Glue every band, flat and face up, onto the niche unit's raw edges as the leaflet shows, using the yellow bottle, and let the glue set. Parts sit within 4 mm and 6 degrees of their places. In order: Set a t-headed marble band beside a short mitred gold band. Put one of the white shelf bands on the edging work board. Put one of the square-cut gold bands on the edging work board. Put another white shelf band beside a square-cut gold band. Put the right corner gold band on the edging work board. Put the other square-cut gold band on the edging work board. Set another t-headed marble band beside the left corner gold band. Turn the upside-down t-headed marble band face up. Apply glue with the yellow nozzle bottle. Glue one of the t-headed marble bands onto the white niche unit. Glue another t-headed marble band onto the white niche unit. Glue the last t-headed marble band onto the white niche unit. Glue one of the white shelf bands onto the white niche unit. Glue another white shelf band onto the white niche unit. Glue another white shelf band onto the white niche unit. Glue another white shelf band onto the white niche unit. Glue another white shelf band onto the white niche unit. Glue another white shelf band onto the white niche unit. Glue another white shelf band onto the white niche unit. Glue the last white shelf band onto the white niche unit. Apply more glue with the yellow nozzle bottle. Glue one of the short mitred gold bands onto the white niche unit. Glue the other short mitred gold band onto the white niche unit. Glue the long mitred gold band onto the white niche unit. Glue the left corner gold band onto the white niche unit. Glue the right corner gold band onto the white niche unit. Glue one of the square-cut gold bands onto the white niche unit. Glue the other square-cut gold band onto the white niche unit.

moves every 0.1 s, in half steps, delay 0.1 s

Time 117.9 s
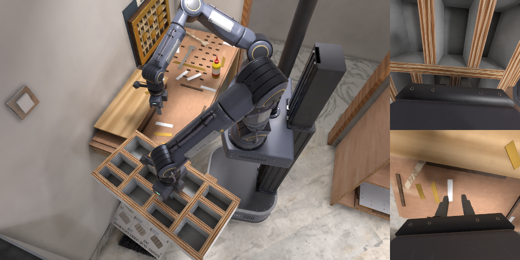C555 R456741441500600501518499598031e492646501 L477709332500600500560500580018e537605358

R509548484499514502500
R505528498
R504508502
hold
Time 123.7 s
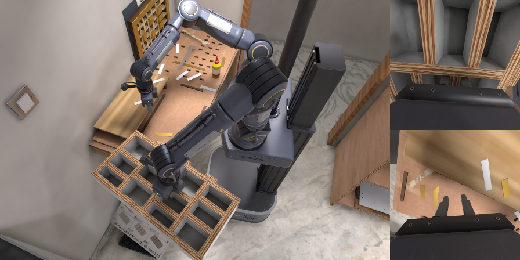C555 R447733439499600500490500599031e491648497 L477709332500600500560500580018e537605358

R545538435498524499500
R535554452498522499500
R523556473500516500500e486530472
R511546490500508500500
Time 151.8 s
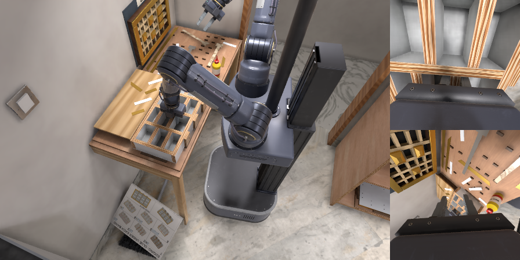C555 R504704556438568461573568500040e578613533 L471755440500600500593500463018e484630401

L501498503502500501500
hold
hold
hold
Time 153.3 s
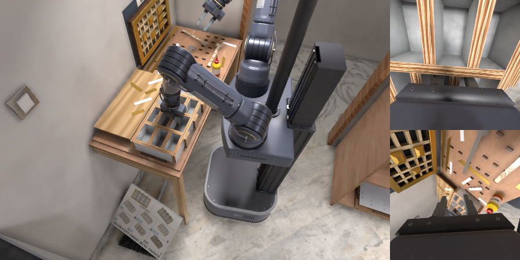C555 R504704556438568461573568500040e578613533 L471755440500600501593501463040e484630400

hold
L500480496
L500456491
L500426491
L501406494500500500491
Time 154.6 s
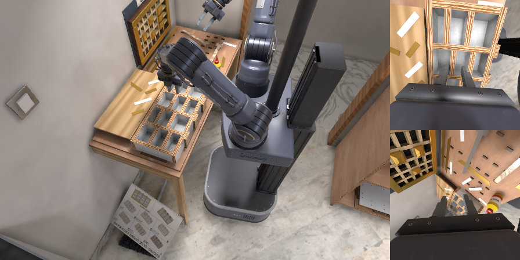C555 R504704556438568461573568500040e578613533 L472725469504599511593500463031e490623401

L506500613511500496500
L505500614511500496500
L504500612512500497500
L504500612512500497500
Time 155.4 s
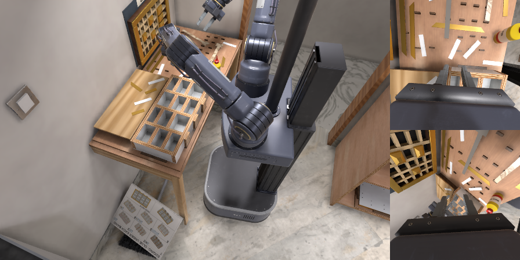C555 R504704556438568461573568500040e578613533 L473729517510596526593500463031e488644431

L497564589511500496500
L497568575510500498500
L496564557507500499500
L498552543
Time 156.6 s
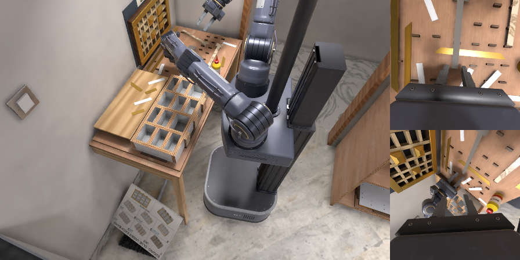C555 R504704556438568461573568500040e578613533 L473751539513594532593500463031e492671450

L506532507
L506524505
L505514502
hold
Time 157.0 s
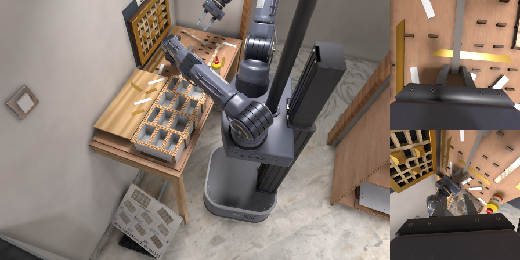C555 R504704556438568461573568500040e578613533 L474758541513594532593500463031e495678453

hold
L502498496502500501469
hold
hold
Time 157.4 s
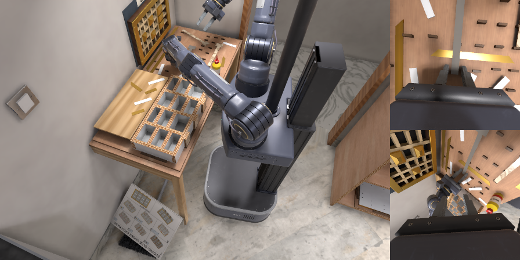C555 R504704556438568461573568500040e578613533 L474758541513594532593500463031e494678452

hold
hold
hold
hold
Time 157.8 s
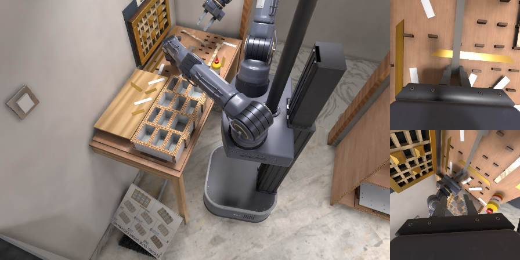C555 R504704556438568461573568500040e578613533 L474758541513594532593500463016e494678452

hold
L501480498
L501458498
L502434495
L503424488501500498500
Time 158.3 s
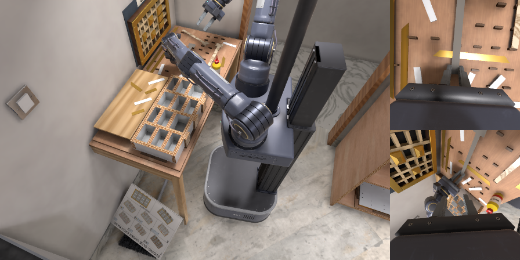C555 R504704556438568461573568500040e578613533 L474750541512594532593501463016e494672451

L504430482503494488500
L505442478506486476500
L506450472509482471500
L507454466510480469500
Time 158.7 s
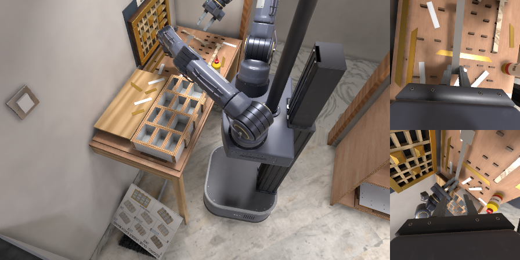C555 R504704556438567461573568500040e578613533 L474737537522590537595489471016e488663444

L507458461510480469500
L506460459510482469500
L506464457509484471500
L505466454509482471500
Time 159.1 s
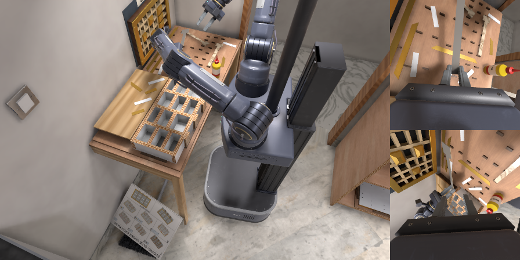C555 R504704556438567461573568500040e578613533 L475729528535581547594470482016e480658430

L505466454510480469500
L505466456510482469500
L505466456509482471500
L505464456509482471500
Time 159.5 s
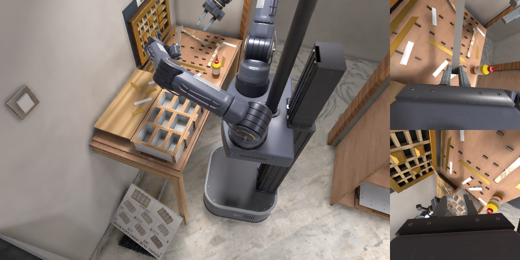C555 R504704556438567461573568500040e578613533 L476723519544569557587451493016e473655415

L504464453510482469500
L504468453510482469500
L502468452510482469500
R498498495501500503491 L503470455509482471500
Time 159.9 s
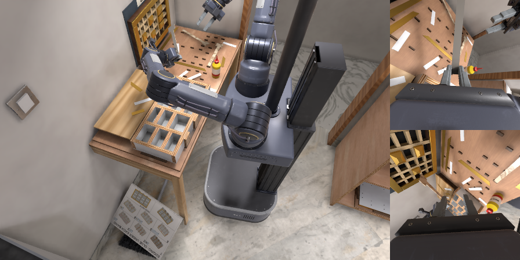C555 R504704556438567461573568500040e578613533 L476716510549555568574433500016e469656400

R487498476499496508500 L502470452509482471500
R474496455496490514500 L501472450509482471500
R460494438495486522500 L500474447510482469500
R453492430493484525500 L501476450509482471500
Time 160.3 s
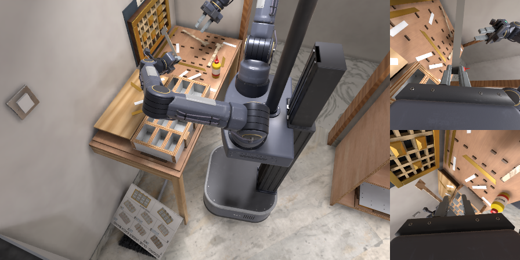C555 R499704548434560455566575503031e579615535 L476710500549540577558419505016e467658384

R452492426492484527500 L501478450509482471500
R452490426492484527500 L501478450509482471500
R451490425492484527500 L500480447510482469500
R452492426493482525500 L499480449511482472500
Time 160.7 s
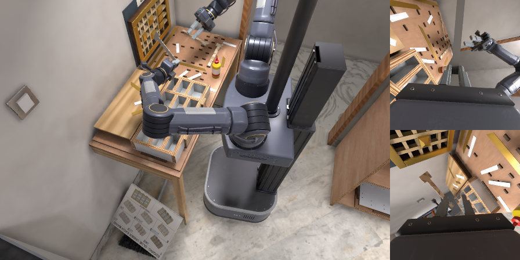C555 R488702533430544444550586505031e579621542 L476706490545525586538408506016e468663368

R454492427493482525500e498556554 L497480448511482472500
R454492427492484527500e494564557 L497480448509482471500
R455492425492484527500e483568556 L499480449509482471500
R455492425492484527500 L499480449509482471500
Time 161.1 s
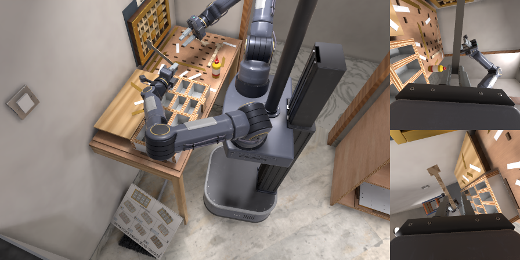C555 R478701518431527433532595505031e577633554 L475702479536510593517402504016e472669353

R454492427492484527500 L498482451511484472500
R456492427493484525500 L497484457508486477500
R455492429493484525500 L499490473504490486500
R457492430493484525500
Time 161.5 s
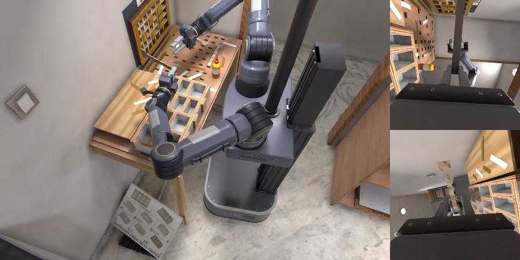C555 R467700502436510424512599503031e568650564 L474699471527500596501400500016e477674342

R466494443495486522500
R474494455496490518500
R487496475498494510500
hold
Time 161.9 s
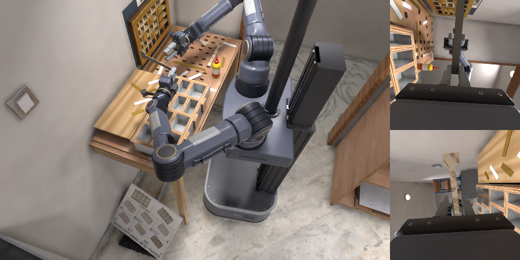C555 R461699493442500419500600500031e559662567 L474699471527500596500400500016e477674342

hold
R503498499
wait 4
R502498501
hold
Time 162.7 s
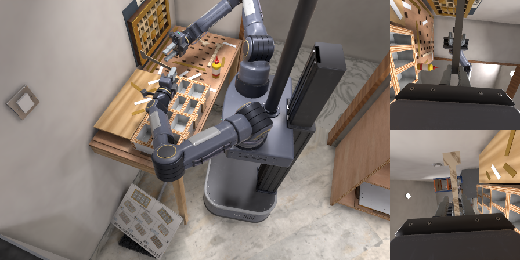C555 R461699493442500419500600500031e559662567 L474699471527500596500400500016e477674342

hold
hold
R492498483
R482498468
R477498459
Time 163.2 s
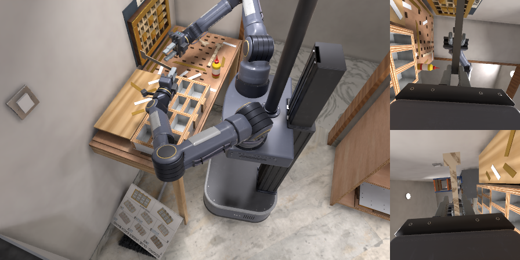C555 R460699492442500419500600500031e557663568 L474699471527500596500400500016e477674342

R476500461
R478500466
R484498473
R492498483
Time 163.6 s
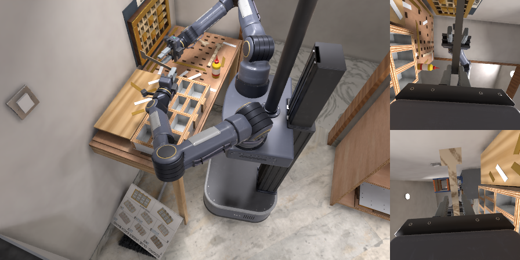C555 R455699484442500419500600500031e550667567 L474699471527500596500400500016e477674342

hold
hold
R502498501500500500469
hold
hold
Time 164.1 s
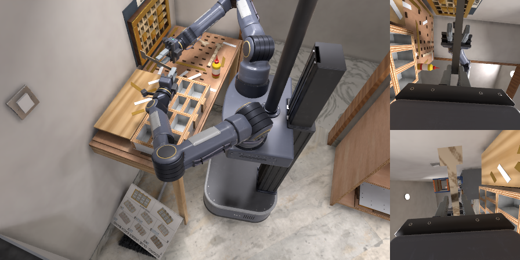C555 R454699483442500419500600500031e550667567 L474699471527500596500400500016e477674342

hold
hold
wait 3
L500500500500500500523
hold
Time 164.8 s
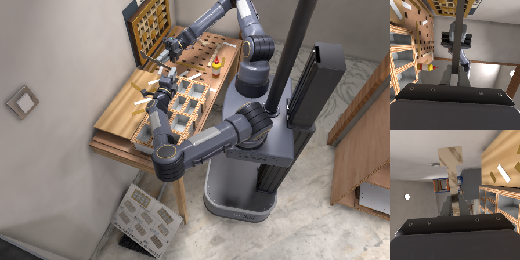C555 R454699483442500419500600500017e550667567 L474699471527500596500400500016e477674342

hold
L503498499
hold
hold
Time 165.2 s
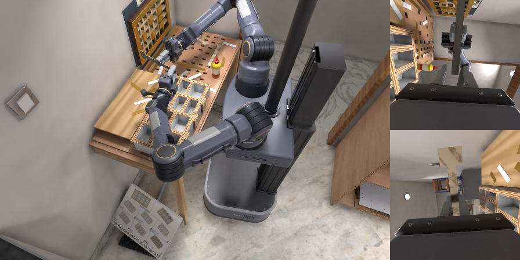C555 R454699483442500419500600500017e550667567 L474699471527500596500400500039e477674343

L500498491
L497498477
L491500456
L485500436
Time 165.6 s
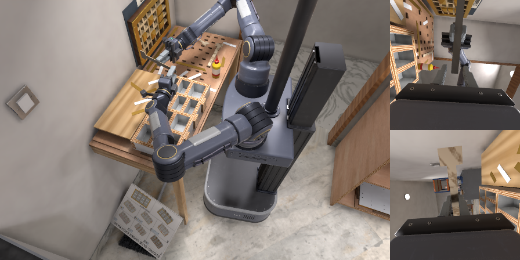C555 R454699483442500419500600500017e550667567 L473699469527500596500400500039e478673341

L485498441
L495498467
hold
L502500501
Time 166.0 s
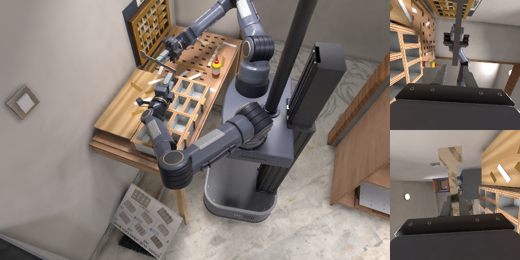C555 R454699483442500419500600500017e550667567 L470699458527500596500400500039e483670335

hold
R505500509501502498500 L506500483494502504500
R512504527503506493500 L510502454484506510500
R517508545506512483500 L515506428476508515500
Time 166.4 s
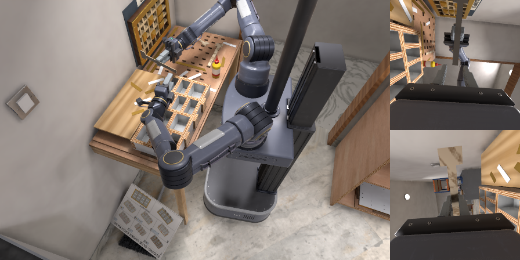C555 R454699484441501419501600500017e552665567 L471699456528504596502400503039e486664333

R517512554508516473500 L516508415470510517500
R517514558510520469500 L516508411469510519500
R519514559510520469500 L516510406468510518500
R519512559510520469500 L516508406468510518500e565424497
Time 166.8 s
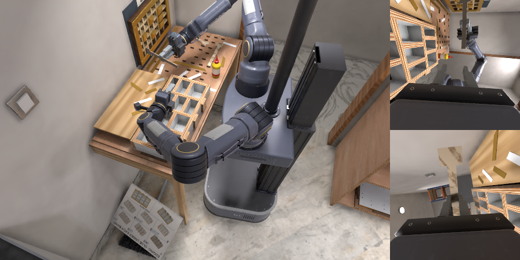C555 R457701495434515426518598504017e558653565 L473701441532524592514403521039e495649331

R518514561510522467500 L515508404467512520500
R519514559510522467500 L515508404467512520500
R520516557509520467500 L514508405467512520500
R521518560508520468500 L514508405469510521500
